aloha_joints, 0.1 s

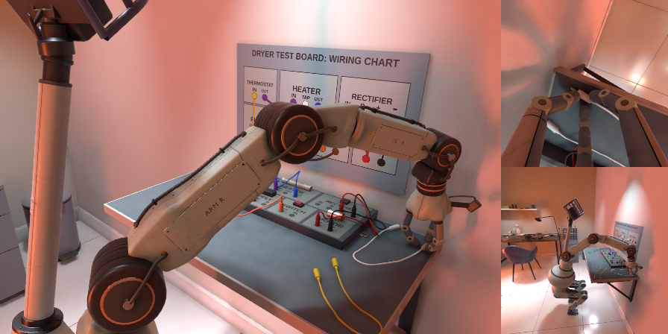R joints 31 34 61 12 63 157, 596 -309 20, 18 -4 -98, -97 18 -19, 18, tips 0 -16 146, 15 8 147, -15 9 147. Torso joints 19. Base. Camera -260 -480 505, 71 61 -36, 65 -76 1
[0.534, 0.596, 1.058, 0.204, 1.103, 2.735, 0.12, 0.000, -0.016, 0.146, 0.015, 0.008, 0.147, -0.015, 0.009, 0.147, 0.019, 0.000, 0.000, 0.000]

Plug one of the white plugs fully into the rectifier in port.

[0.536, 0.596, 1.063, 0.210, 1.089, 2.730, 0.13, 0.000, -0.017, 0.147, 0.015, 0.009, 0.147, -0.015, 0.009, 0.147, 0.019, 0.000, 0.000, 0.000]
